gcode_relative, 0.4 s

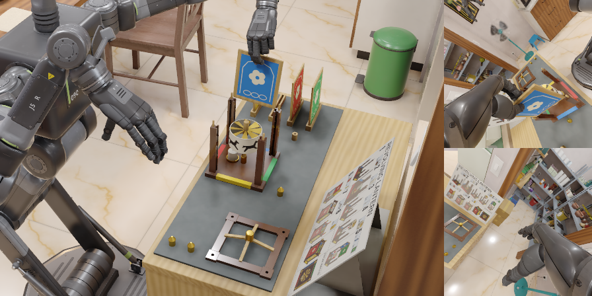R 416 -360 1366, 0 0 -100, 100 0 0, 96, tips 15 -12 123, 21 106 124, 4 106 125, -13 107 122, -28 104 102. L 472 293 1195, 20 -3 -98, 3 100 -2, 1, tips 15 -39 124, 24 -55 126, 7 -55 125, -10 -42 57, -22 -41 52. Base. Camera 867 -1164 2119, -25 73 -64, 94 35 3

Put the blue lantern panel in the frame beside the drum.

T1 G91 G1 X0.3 Y-0.2 Z-0.2
T2 G91 G1 X0.9 Y0.1 Z-13.4 A-0.1 B-0.7 C0.2 S0.0
T2 M100 (thumb) 1.0 0.1 1.0
